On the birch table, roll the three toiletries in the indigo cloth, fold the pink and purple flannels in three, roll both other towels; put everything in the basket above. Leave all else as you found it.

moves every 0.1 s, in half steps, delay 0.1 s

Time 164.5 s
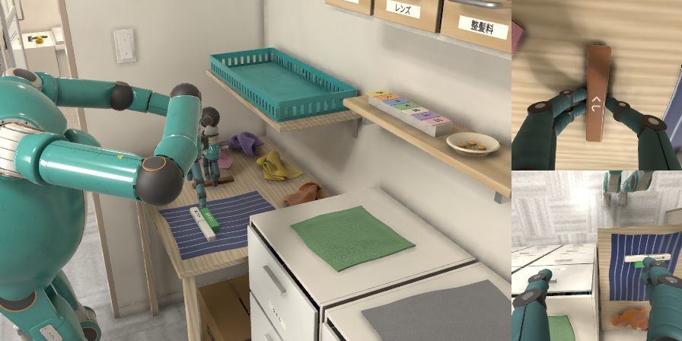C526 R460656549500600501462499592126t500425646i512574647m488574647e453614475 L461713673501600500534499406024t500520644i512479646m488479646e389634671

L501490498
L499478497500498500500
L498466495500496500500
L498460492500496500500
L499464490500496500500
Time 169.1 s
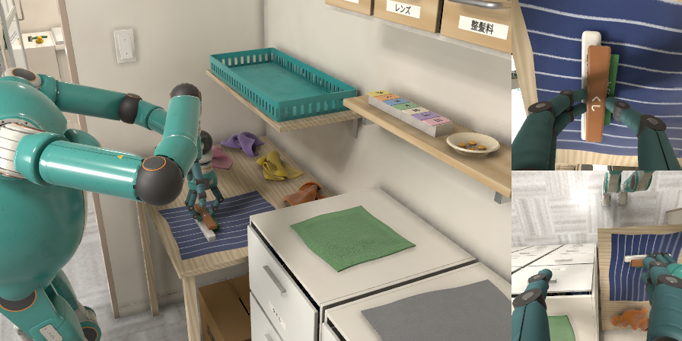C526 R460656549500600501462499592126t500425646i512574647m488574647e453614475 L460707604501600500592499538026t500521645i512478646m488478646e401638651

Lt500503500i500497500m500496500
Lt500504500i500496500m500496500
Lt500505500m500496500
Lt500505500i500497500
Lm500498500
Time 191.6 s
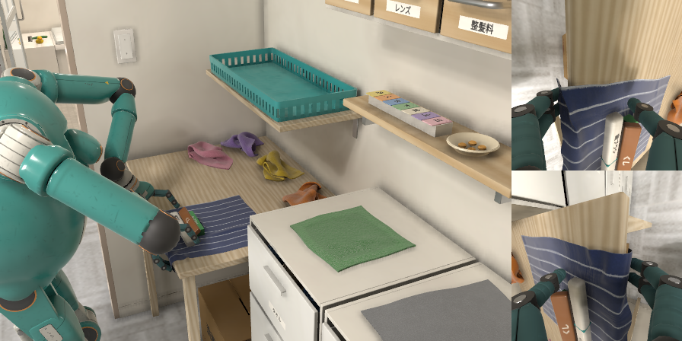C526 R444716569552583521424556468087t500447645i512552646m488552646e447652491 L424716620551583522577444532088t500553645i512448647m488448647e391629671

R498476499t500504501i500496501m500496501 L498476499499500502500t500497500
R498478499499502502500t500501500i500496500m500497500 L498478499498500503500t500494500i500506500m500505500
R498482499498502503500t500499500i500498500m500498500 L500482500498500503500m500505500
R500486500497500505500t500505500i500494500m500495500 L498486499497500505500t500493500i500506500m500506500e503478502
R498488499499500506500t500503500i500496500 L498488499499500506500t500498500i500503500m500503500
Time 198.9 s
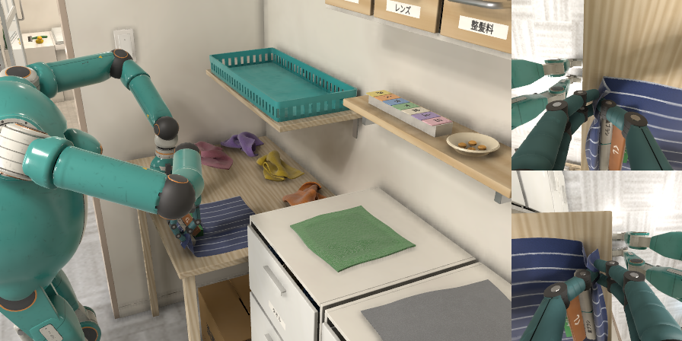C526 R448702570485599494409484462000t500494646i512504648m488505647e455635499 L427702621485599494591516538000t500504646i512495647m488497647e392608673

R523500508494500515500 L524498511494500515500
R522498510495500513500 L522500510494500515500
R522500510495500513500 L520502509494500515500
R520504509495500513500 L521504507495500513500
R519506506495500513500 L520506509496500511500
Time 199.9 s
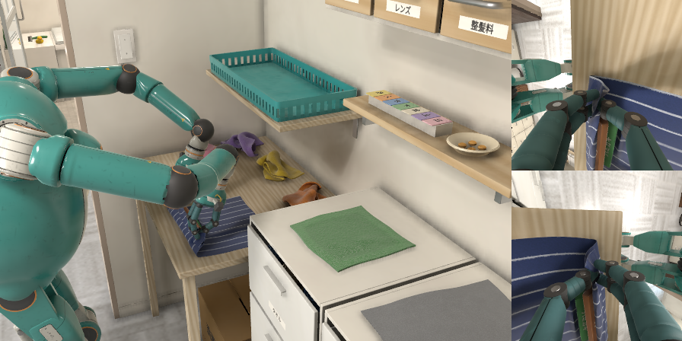C526 R457705574462591484416459465000t500494646i512504648m488505647e455637514 L437705625461591484584542535000t500504646i512495647m488497647e399619664

R502502501499500502500
R500500500
hold
hold
R508502502496500511500 L503502502495500509500
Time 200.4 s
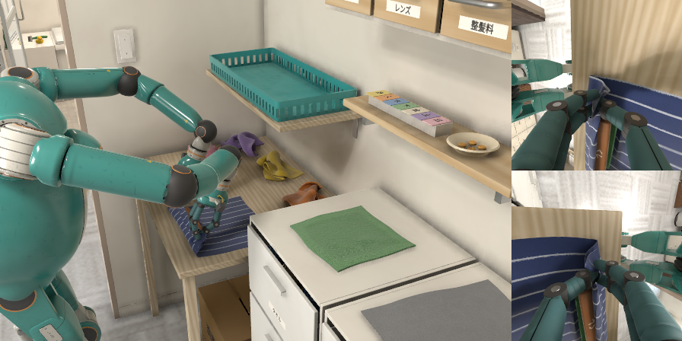C526 R457705574461591484416458465000t500494646i512504648m488505647e455637514 L437705625460590484583543535000t500504646i512495647m488497647e400619663

R513506505490500522500 L509506505491500520500
R516508509488500525500 L512510507488502525500
R517506507490502522500t500519490i500484492 L513506505490502522500t500482490m500514493
R513504505495502513500t500513493i500489494m500491495 L508504502495500513500t500488493i500509495m500509495
R506504501t500505497i500496497m500497498 L504504500t500496497i500504498m500503498
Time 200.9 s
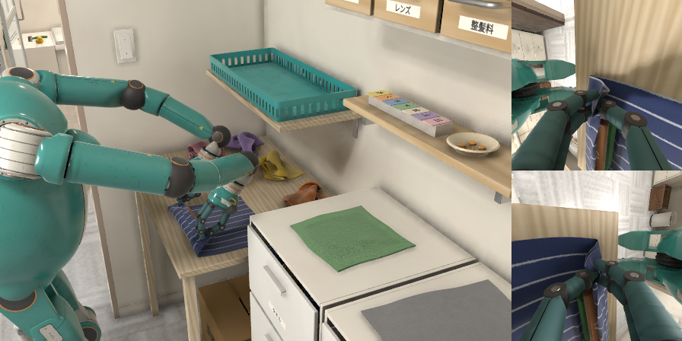C526 R461706575444580478426440470000t500494646i512504648m488504647e451639530 L440706626445580477574560530000t500504646i512495647m488497647e405629651

R504504500501498498500t500493499i500508499m500508500 L503504502501500498500t500509499i500493500m500491499
R503504502t500498499i500503499m500502500 L503504502t500504500i500498500m500496500
R503504502499500497500t500489499i500512499m500511500 L503506502501500498500t500513500i500488500m500486500
R503504502t500496500i500505500m500504500 L503504502501500498500t500505500i500495500m500494500
R503504502502500497500t500491500i500509500m500509500 L503502502502500497500t500509500i500490500m500490500
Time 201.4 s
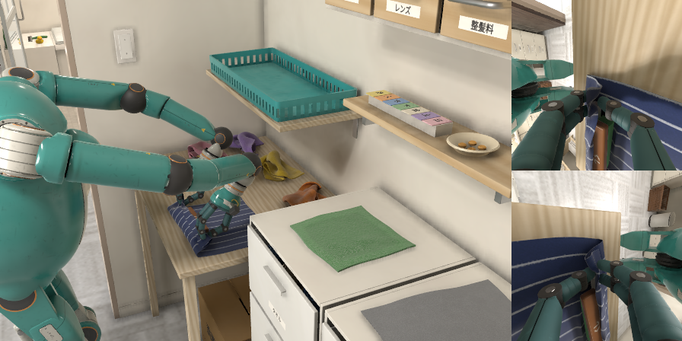C526 R462707576445581477425441470009t500486645i512512646m488512647e450639532 L441707627445581478575559530009t500514646i512488646m488488646e405629650

R503502502t500497500i500504500m500504500 L503502502t500503500i500497500m500497500
R506502501t500493500i500507500m500507500 L506502501t500507500i500493500m500493500
R507502504501500498500t500497500i500504500m500504500 L506502501501500498500t500504500i500496500m500496500
R511500504502500492500t500495500i500505500m500505500 L511502504502500492500t500505500i500494500m500494500
R516500504505500487500t500496500i500504500m500504500 L517500507504500489500t500503500
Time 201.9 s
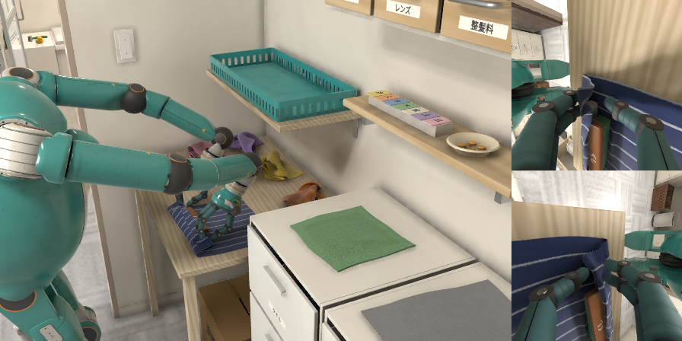C526 R464708577448583478423444469022t500480645i512519647m488519647e450638532 L443708628449583479577556531023t500520646i512481646m488481646e405629650

R521500507506500485500t500496500i500504500m500504500 L522498510505500487500t500504500i500496500m500496500
R524502511505500487500t500496500i500504500m500504500 L524500511506500485500t500504500i500496500m500496500
R522500510505500487500t500497500i500504500m500504500 L520500509506500485500t500504500
R515500506505500487500 L515500506507500488500
L508500502504500493500
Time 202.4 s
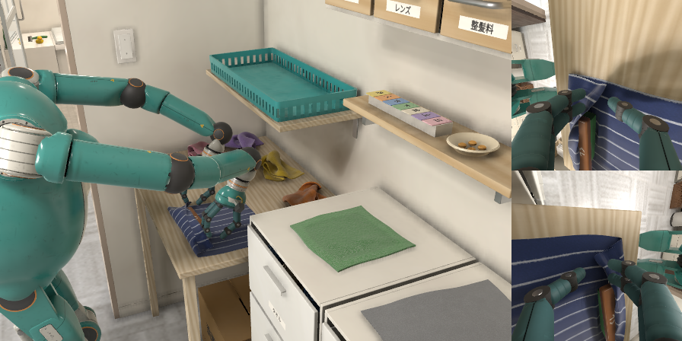C526 R469708579460590483417457466033t500474645i512525647m488525647e452636529 L448708630460590484583544534033t500526646i512476646m488476647e405625653

Li500499500
hold
hold
R497492505503500495500e508488486 L503490506503500490500t500501500i500498500m500498500
R492482510505500491500e512482475 L505478512507500483500t500503500i500497500m500497500
R485470515506500490500e509482475 L507464520508498482500
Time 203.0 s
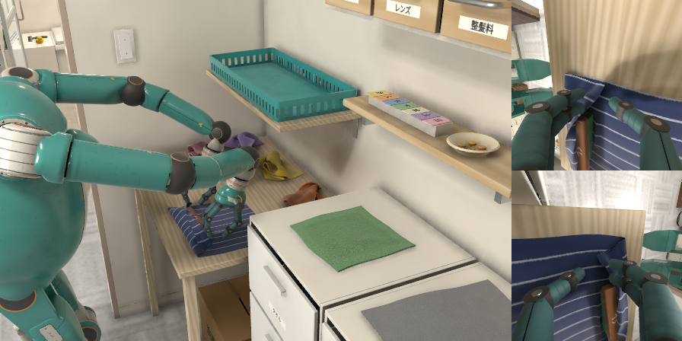C526 R469707580463592485415460465034t500474645i512525647m488525647e454634526 L449706631465593486586538535035t500527646i512474647m488475647e403621658

R482468520505500491500e508484482 L510462526508498482500t500503500i500497500m500497500
R481470526505500491500 L516464529506500481500
R481480530503500490500 L516478529507500483500
R480488539502500492500 L521486528506500485500
R477496549503500495500 L525496525504500489500
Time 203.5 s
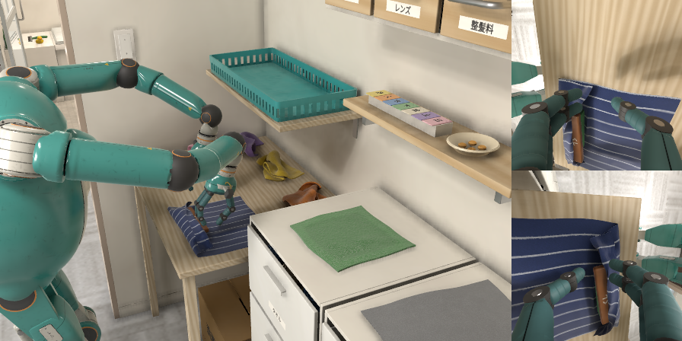C526 R464699587472595488412470464034t500474645i512525647m488525647e455631525 L453698638482598492591520538042t500530646i512471647m488471647e398612666

R473502561503500495500 L529504525505500491500
R470502570503500495500 L534506526505500491500
R467504576503500495500 L534506526503500490500
R466504577503500495500 L534506526504500489500
R468504574503500495500 L532506525504500489500
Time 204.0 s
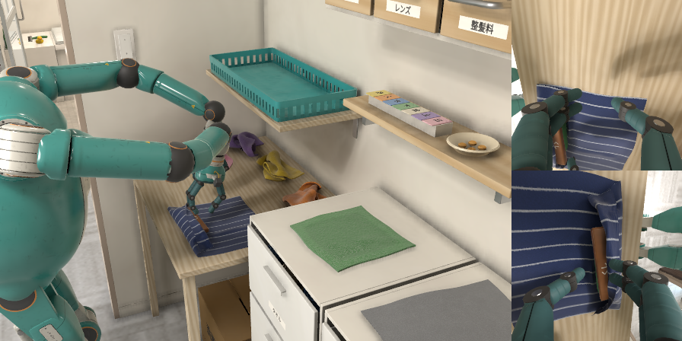C526 R457700603476597491411474463034t500474645i512525647m488525647e450632537 L461699645490599495592511538042t500530646i512471647m488471647e400613664

R472506567503500495500 L528506520504500489500
R478506552501500494500 L520506513506500490500
R484506537501500494500 L512504507505500491500
R490512522
R498516512 L502498501
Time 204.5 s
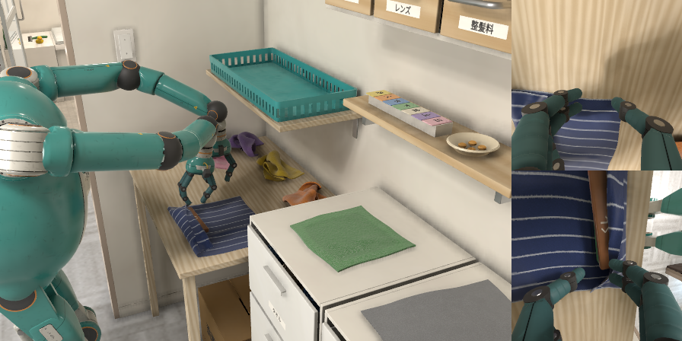C526 R450702619481598492410479463034t500474645i512525647m488525647e442632552 L468700650499600500592501538042t500530646i512471647m488471647e400614663

R501516507
R500514504
R503510499
R507504492
R509500484
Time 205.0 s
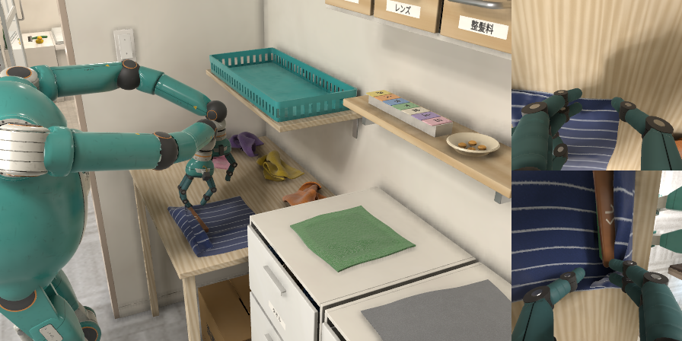C526 R450705621481598492409480463034t500474645i512525647m488525647e439634555 L468700650500600500592500538042t500530646i512471647m488471647e400614663

R510500478e519496474
R513500473
R516500468
R516502463 L500502500
R517500461
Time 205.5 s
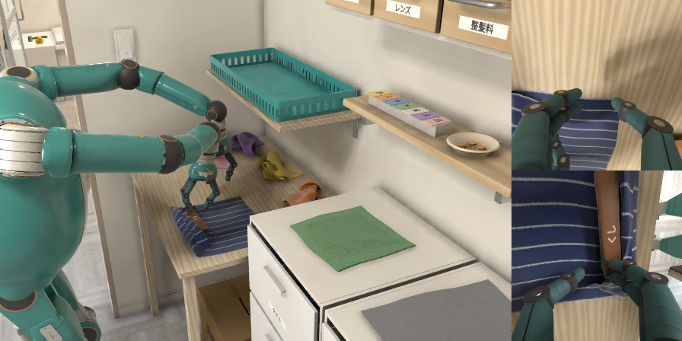C526 R454706614481598492409480463034t500474645i512525647m488525647e445634546 L468700650500600500592500538042t500530646i512471647m488471647e400614663

R517500461
R517500461
R516500463
R514500467
R512500470
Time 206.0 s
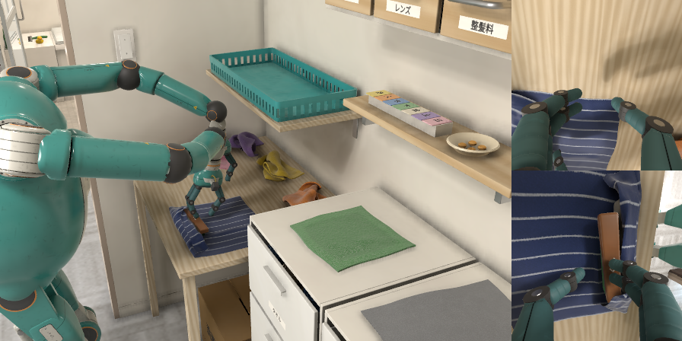C526 R458705603481598493409480463034t500474645i512525647m488525647e450634535 L468700650500600500592500538042t500530646i512471647m488471647e400614663

R512500475
R508500482
R506500490
hold
hold
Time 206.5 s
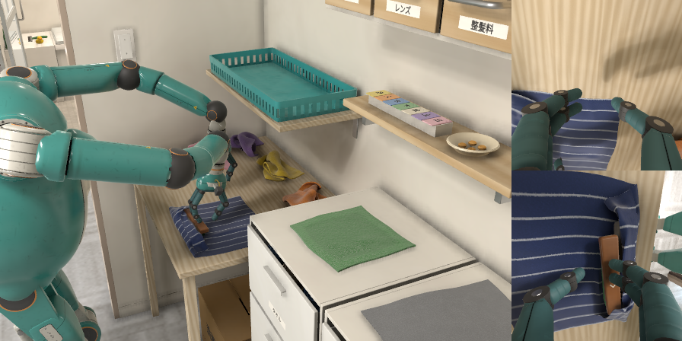C526 R461705598481598493409480463034t500474645i512525647m488525647e452634531 L468700650500600500592500538042t500530646i512471647m488471647e400614663

hold
R496496495505500491500
R494494490507500483500e515488465
R493490484507500479500
R490486481509500480500
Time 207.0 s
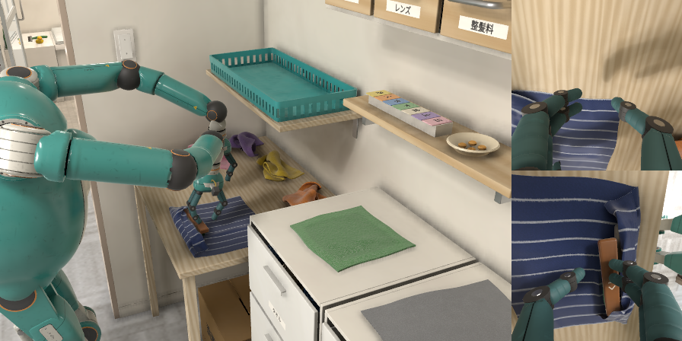C526 R460704596492600497408491462034t500474645i512525647m488525647e454632525 L468700650500600500592500538042t500530646i512471647m488471647e400614663

R486486476509500480500
R484488475508500482500
R484490475506500481500
R484492475507500479500
R483496477509500480500
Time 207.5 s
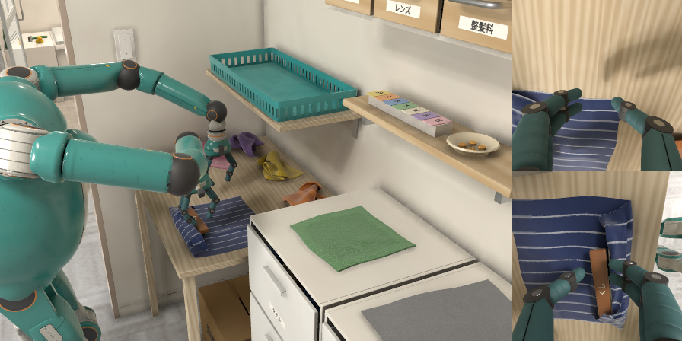C526 R457701590510599504408510462034t500474645i512525647m488525647e457630515 L468700650500600500592500538042t500530646i512471647m488471647e400614663

R483500477509500480500
R482502474507500479500
R481504473506500481500
R481506476508500482500
R481506480509500480500
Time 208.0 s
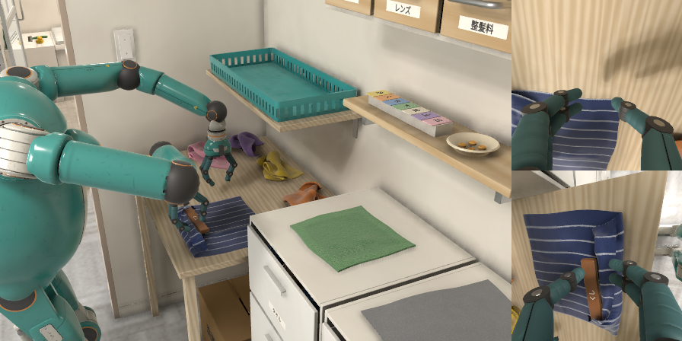C526 R452701583531594513413533464034t500474645i512525647m488525647e457632506 L468700650500600500592500538042t500530646i512471647m488471647e400614663

R485506485507500479500
R490508490507500479500
R496516495506500485500
R498524499
R500524500502500497500
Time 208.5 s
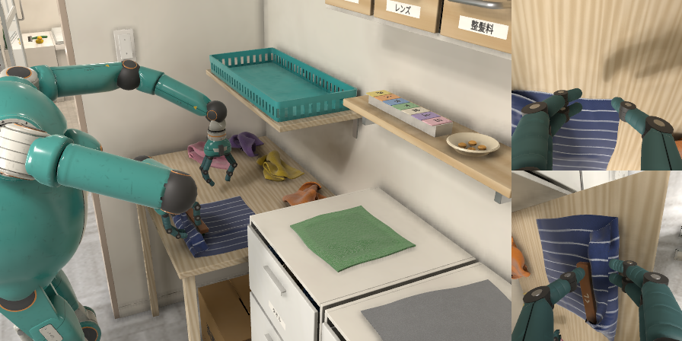C526 R450705581544588518419548467034t500474645i512525647m488525647e455636504 L468700650500600500592500538042t500530646i512471647m488471647e400614663

R500522500502500497500
R503514502
R507504504
R510500503
R510500503
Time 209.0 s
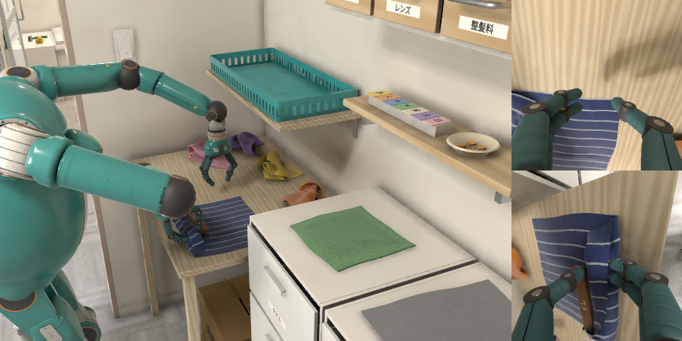C526 R451708581546587519419549467034t500474645i512525647m488525647e455638504 L468700650500600500592500538042t500530646i512471647m488471647e400614663

R508494502
R505488503
R503486502
R503488502
R508490502498500503500
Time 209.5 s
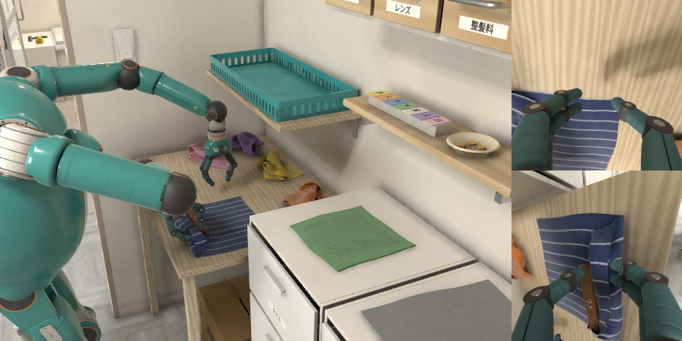C526 R453705582546587519419549467034t500474645i512525647m488525647e455636504 L468700650500600500592500538042t500530646i512471647m488471647e400614663

R511494504496500507500
R511496504495500509500
R510498503497500510500
R507498504498500508500
hold
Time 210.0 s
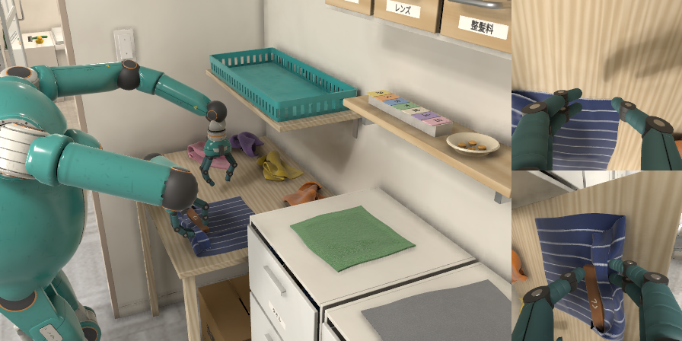C526 R455704583539591516416542466034t500474645i512525647m488526647e456633504 L468700650500600500592500538042t500530646i512471647m488471647e400614663

R500500500
hold
R500500500501500498500
R502498501t500503499i500497499m500497499
R503494502500500496500t500503500i500497500m500496500
R506492501501500494500m500497500
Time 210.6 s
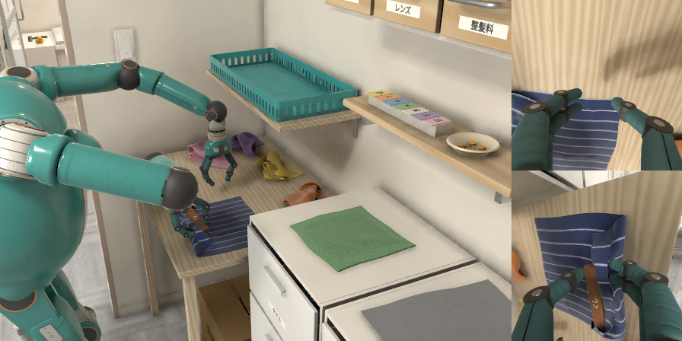C526 R455704583539590516416543466032t500475645i512525646m488525646e456633505 L468700650500600500592500538042t500530646i512471647m488471647e400614663

R504494500503498495500i500498500m500498500
Rt500502500
R500500500500500500500t500505499i500496499m500496499
R497500501499500502500t500500501i500500501m500499500
R497500501499500502500t500503499i500497499m500497499
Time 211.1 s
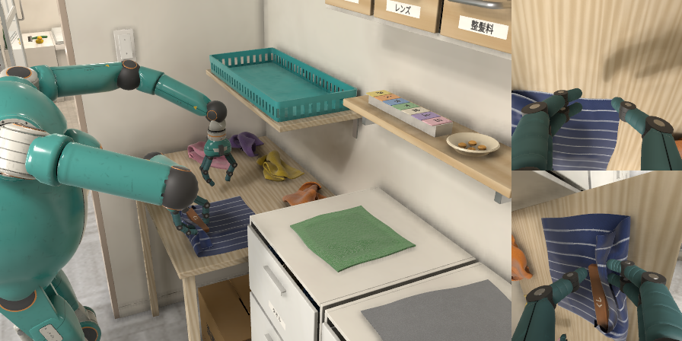C526 R456703583542589517418545466024t500479645i512521646m488521646e456633504 L468700650500600500592500538042t500530646i512471647m488471647e400614663

R497500498499500502500t500502501i500498501m500498501
R497502498499500502500t500505500i500495500m500496500
R497502498499500502500
R496502500499500502500t500505500i500495500m500495500
R496502500499500502500t500504500i500495500m500495500
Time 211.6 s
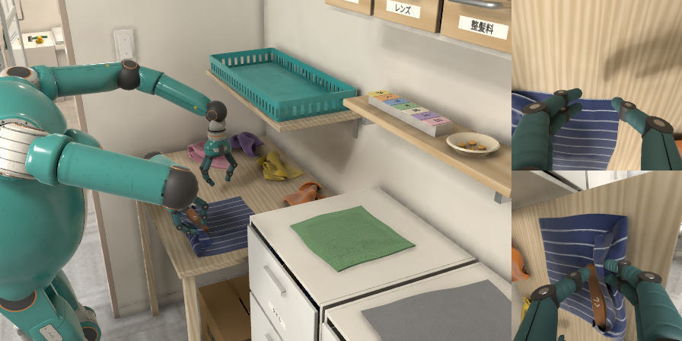C526 R455703583540590517417544466017t500483645i512517647m488517646e456633504 L468700650500600500592500538042t500530646i512471647m488471647e400614663

R497502498499500502500t500505500i500495500
R497502498499500502500i500495500m500495500
R497502498499500502500t500502499i500498499m500499499
R498500499499500502500t500505498i500496499m500496499
R498500499499500502500t500504500i500495500m500495500
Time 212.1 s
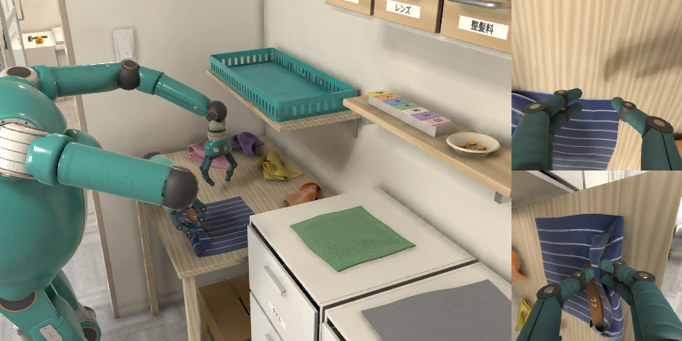C526 R454704582539591516416542465006t500489645i512511646m488512646e456633504 L468700650500600500592500538042t500530646i512471647m488471647e400614663

Ri500496501m500497501
Ri500496501m500497501
Rt500503501i500495500m500495500
Rt500504501i500494500m500495500
Rt500505500i500494500m500494500
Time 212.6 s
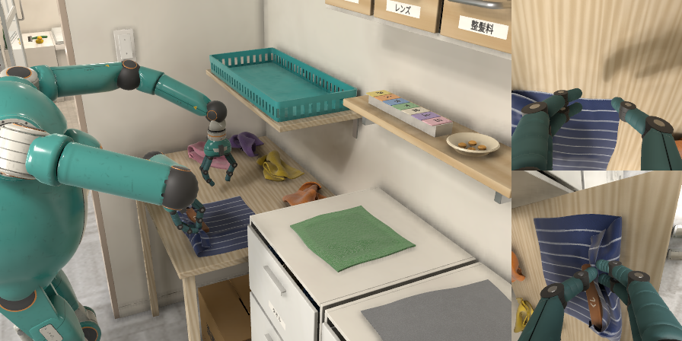C526 R454703582538591515416541465000t500493646i512506647m488507647e456633504 L468700650500600500592500538042t500530646i512471647m488471647e400614663

Rt500505500m500494500
Rt500505498i500496498m500496498
Rt500510495i500492496m500492496
Rt500514493i500488495m500489495
R502500501500500504500t500514493i500488495m500488495
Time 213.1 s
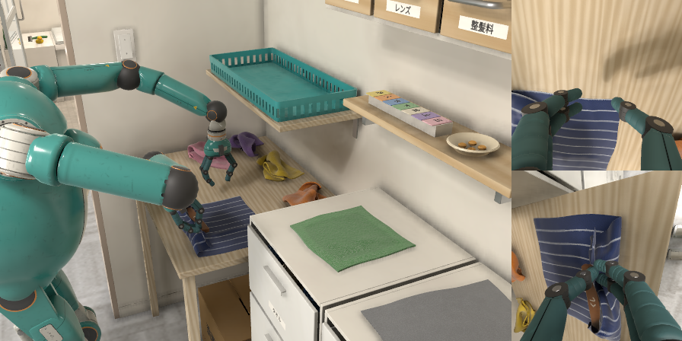C526 R454703582538591516416541465000t500495646i512503647m488505647e456633504 L468700650500600500592500538042t500530646i512471647m488471647e400614663

R503498502495500513500
R506496501491500520500
R510496503490500522500
R511496504492500523500
R513494505492500523500
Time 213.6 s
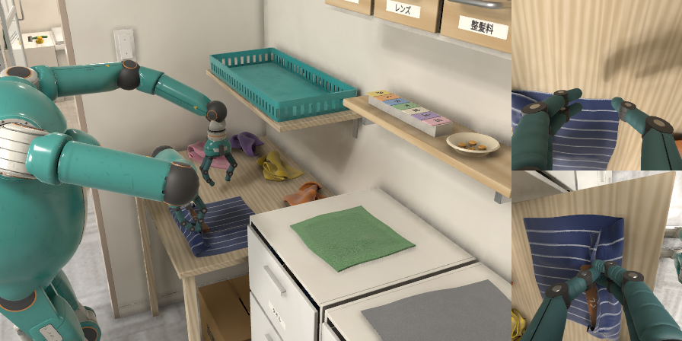C526 R455703583524597510411526463000t500496646i512502647m488504647e457630506 L468700650500600500592500538042t500530646i512471647m488471647e400614663

R513496505489502524500
R513498505489500524500
R513498505492500523500
R513498505493500521500
R513500505491500520500
